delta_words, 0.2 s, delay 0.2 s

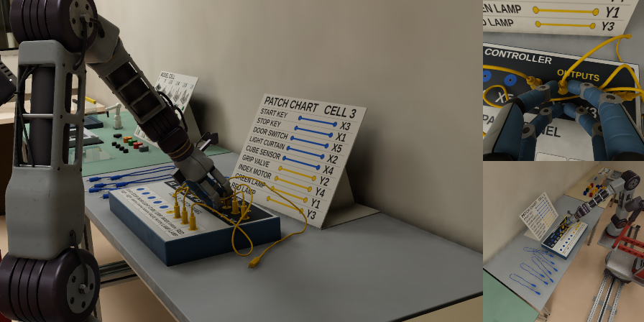R -79 429 1416, 45 83 32, 59 -1 -81, 9, tips 18 -13 147, 18 12 147, -18 7 146, -18 -7 146. Base. Camera 510, -1 23 97, 100 6 0

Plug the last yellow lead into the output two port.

R right 2 up 12 away 1 tipnear 3 tipleft 5 open 4t500498500i500502500m500507501r500493501
